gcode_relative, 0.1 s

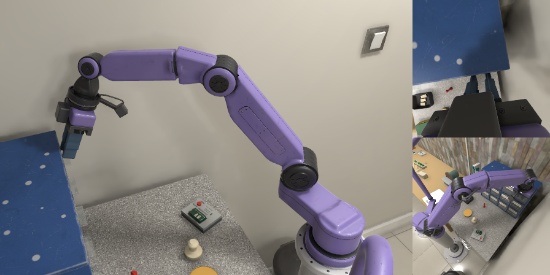R 621 91 275, 29 29 -91, 71 -71 0, 20. Camera 63 661 878, 28 -74 -61, -93 -36 1

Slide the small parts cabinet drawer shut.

G91 G1 X-7.5 Y-7.1 Z0.5 A-0.2 B-0.1 C0.0 S19.7
